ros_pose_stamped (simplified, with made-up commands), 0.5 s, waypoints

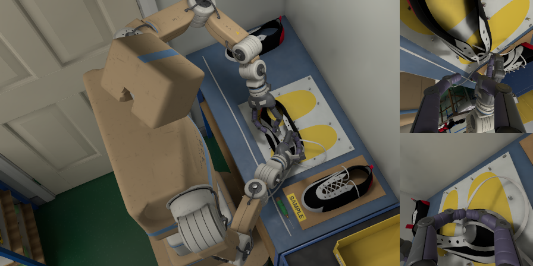R 444 0 66, 74 48 -48, 3 -73 -69, 0, tips 0 -8 130, 0 5 131. L 359 63 110, -1 -57 -82, 78 -52 35, 19, tips 0 18 146, 0 -18 147. Base. Camera 51 -580 1660, 5 43 -90, 92 -37 -12
right_pose: {position: {x: 0.4441, y: -0.0003, z: 0.0659}, orientation: {x: -0.848, y: 0.138, z: -0.379, w: 0.342}}
right_gripper: {position: 0.0000}
right_thumb: {thumb_x: 0.0000, thumb_y: -0.0078, thumb_z: 0.1303}
right_index: {index_x: 0.0000, index_y: 0.0052, index_z: 0.1311}
left_pose: {position: {x: 0.3593, y: 0.0628, z: 0.1097}, orientation: {x: 0.860, y: 0.412, z: -0.136, w: 0.268}}
left_gripper: {position: 0.0192}
left_thumb: {thumb_x: 0.0000, thumb_y: 0.0182, thumb_z: 0.1463}
left_index: {index_x: 0.0000, index_y: -0.0176, index_z: 0.1468}
base: {forward: 0.0000, left: 0.0000, turn_left: 0.000}

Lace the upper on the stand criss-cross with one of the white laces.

right_pose: {position: {x: 0.4457, y: -0.0030, z: 0.0594}, orientation: {x: -0.873, y: 0.212, z: -0.298, w: 0.321}}
right_thumb: {thumb_x: 0.0000, thumb_y: -0.0023, thumb_z: 0.1270}
right_index: {index_x: 0.0000, index_y: -0.0037, index_z: 0.1257}
left_pose: {position: {x: 0.3589, y: 0.0624, z: 0.1096}, orientation: {x: 0.861, y: 0.410, z: -0.136, w: 0.269}}
left_gripper: {position: 0.0197}
left_thumb: {thumb_x: 0.0000, thumb_y: 0.0181, thumb_z: 0.1462}
left_index: {index_x: 0.0000, index_y: -0.0179, index_z: 0.1469}
base: {forward: 0.0005, left: 0.0000, turn_left: 0.000}
